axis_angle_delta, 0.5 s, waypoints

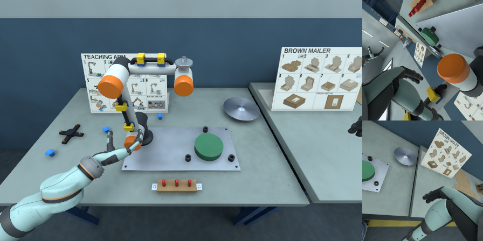R 337 -348 327, -28 19 -94, 77 -53 -34, 81, tips 13 -10 103, 18 89 104, 3 90 105. L 469 179 181, 100 0 4, 0 100 2, 81, tips 12 8 104, 17 -85 105, 3 -86 105. Base. Head 0 36. Camera 171 0 553, 69 0 -72, 0 -100 0

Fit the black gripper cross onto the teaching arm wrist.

right position: -0.1 0.0 0.0; thumb: 0.0 0.0 0.0; index: 0.0 0.0 0.0
left position: -1.4 8.7 0.9; rotation: -0.64 0.58 0.50 17.5; gripper: 5.7; thumb: 0.0 -1.2 0.1; index: 0.0 1.1 0.0; middle: 0.0 1.2 0.0
base: 0.0 0.0 0.0
